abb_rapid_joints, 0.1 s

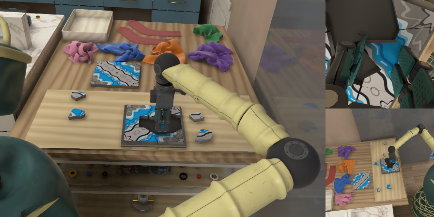R joints 107 28 87 108 106 90 -54, 645 30 888, -1 0 -100, -73 -68 0, 47. Torso joints 421. Base. Camera -63 -492 1615, 64 47 -60, 63 -77 6
MoveAbsJ [107.0,28.3,87.2,108.1,106.2,90.4,-53.6], vmax, fine, tool0;
g_MoveTo 47.4;
Set_torso [421.2];
Set_base [0.0,0.0,0.0];

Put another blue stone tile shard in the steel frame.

MoveAbsJ [106.7,28.1,87.2,108.4,106.0,90.1,-54.7], vmax, fine, tool0;
g_MoveTo 38.5;
